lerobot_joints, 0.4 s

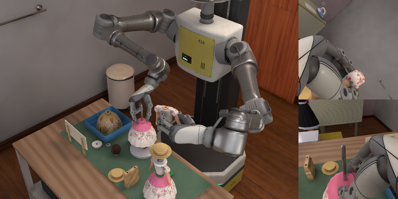R joints 101 31 -81 105 -127 82 -36, 601 109 184, 30 48 -82, 85 -52 1, 16, tips 15 29 134, 16 75 136, 7 48 68, -11 46 60. L joints 64 57 -4 55 126 -85 34, 724 363 424, -30 -95 -7, -96 30 -1, 24, tips 15 -28 134, 26 -68 135, 7 -70 135, -11 -47 60. Torso joints 522. Base. Camera 1463 1016 1239, -56 -56 -61, -70 71 -1
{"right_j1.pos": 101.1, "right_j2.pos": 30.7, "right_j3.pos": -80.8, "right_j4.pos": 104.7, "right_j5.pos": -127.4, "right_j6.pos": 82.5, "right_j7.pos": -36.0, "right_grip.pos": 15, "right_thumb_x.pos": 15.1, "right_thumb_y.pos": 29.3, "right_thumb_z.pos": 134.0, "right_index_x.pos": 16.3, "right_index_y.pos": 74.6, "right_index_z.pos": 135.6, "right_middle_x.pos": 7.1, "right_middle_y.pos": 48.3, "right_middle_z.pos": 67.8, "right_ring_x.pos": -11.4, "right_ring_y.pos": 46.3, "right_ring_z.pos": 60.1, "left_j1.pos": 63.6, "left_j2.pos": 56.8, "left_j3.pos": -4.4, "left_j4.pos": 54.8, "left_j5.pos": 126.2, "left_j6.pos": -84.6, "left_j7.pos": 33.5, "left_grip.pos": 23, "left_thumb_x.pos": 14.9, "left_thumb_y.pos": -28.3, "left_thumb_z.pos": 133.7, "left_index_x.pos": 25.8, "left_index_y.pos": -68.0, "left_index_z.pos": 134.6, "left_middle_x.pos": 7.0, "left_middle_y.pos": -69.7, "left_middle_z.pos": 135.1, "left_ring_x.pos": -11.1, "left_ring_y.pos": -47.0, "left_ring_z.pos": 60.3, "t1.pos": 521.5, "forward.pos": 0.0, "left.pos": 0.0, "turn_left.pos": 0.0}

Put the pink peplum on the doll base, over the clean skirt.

{"right_j1.pos": 101.1, "right_j2.pos": 30.7, "right_j3.pos": -80.8, "right_j4.pos": 104.7, "right_j5.pos": -127.4, "right_j6.pos": 82.5, "right_j7.pos": -36.0, "right_grip.pos": 66, "right_thumb_x.pos": 8.9, "right_thumb_y.pos": -7.2, "right_thumb_z.pos": 133.9, "right_index_x.pos": 16.0, "right_index_y.pos": 111.9, "right_index_z.pos": 134.3, "right_middle_x.pos": 7.1, "right_middle_y.pos": 47.1, "right_middle_z.pos": 79.9, "right_ring_x.pos": -10.8, "right_ring_y.pos": 44.3, "right_ring_z.pos": 69.7, "left_j1.pos": 63.6, "left_j2.pos": 56.8, "left_j3.pos": -4.4, "left_j4.pos": 54.8, "left_j5.pos": 126.2, "left_j6.pos": -84.6, "left_j7.pos": 33.5, "left_grip.pos": 9, "left_thumb_x.pos": 7.9, "left_thumb_y.pos": -46.3, "left_thumb_z.pos": 128.7, "left_index_x.pos": 25.2, "left_index_y.pos": -63.8, "left_index_z.pos": 133.5, "left_middle_x.pos": 6.5, "left_middle_y.pos": -58.5, "left_middle_z.pos": 130.3, "left_ring_x.pos": -11.1, "left_ring_y.pos": -46.4, "left_ring_z.pos": 60.2, "t1.pos": 521.5, "forward.pos": 0.0, "left.pos": 0.1, "turn_left.pos": 0.0}
